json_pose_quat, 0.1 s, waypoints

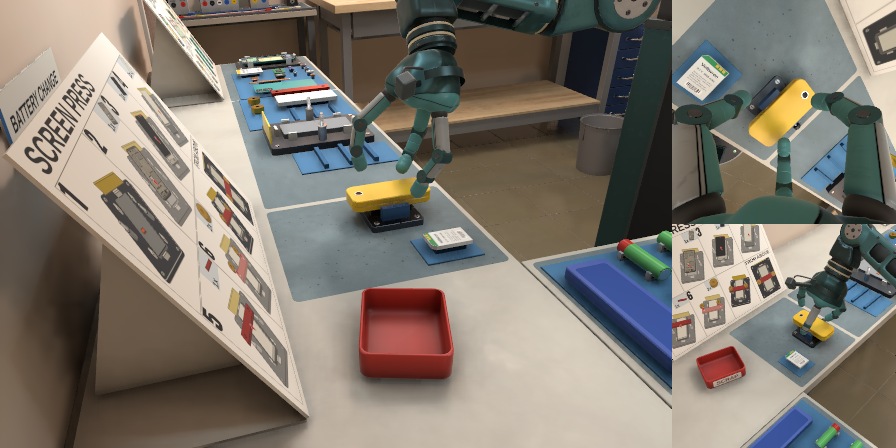R 476 -143 76, 32 -14 -94, -5 -99 13, 77, tips 0 -52 153, 39 22 153, -39 22 153. Camera 911 349 364, -49 -72 -49, -81 59 -5
{"arm": {"position": [0.476, -0.143, 0.076], "rotation": [0.070, 0.984, -0.015, 0.162], "gripper": 0.077, "thumb": [0.000, -0.052, 0.153], "index": [0.039, 0.022, 0.153], "middle": [-0.039, 0.022, 0.153]}}

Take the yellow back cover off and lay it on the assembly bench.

{"arm": {"position": [0.470, -0.144, 0.077], "rotation": [0.080, 0.980, 0.007, 0.184], "gripper": 0.072, "thumb": [0.000, -0.051, 0.152], "index": [0.036, 0.020, 0.152], "middle": [-0.036, 0.020, 0.152]}}
